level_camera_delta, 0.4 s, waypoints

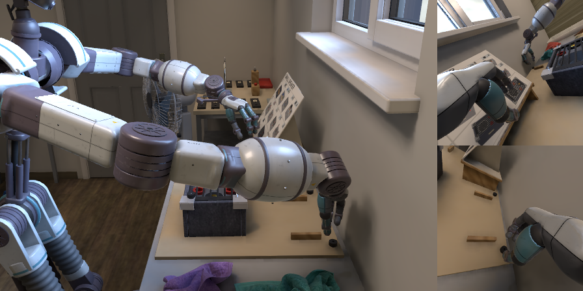R 301 647 1020, 3 100 4, 50 -5 86, 36, tips 21 30 153, 34 86 155, 9 86 155. L 93 554 1548, 31 88 -35, -57 47 67, 58, tips 22 -18 153, 34 -97 155, 9 -97 155. Base. Camera 1588, -1 37 93, 100 3 0

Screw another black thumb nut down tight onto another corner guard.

R513560504496485491501t500500500 L500500500500500500499t500500500i500500500 B500500500
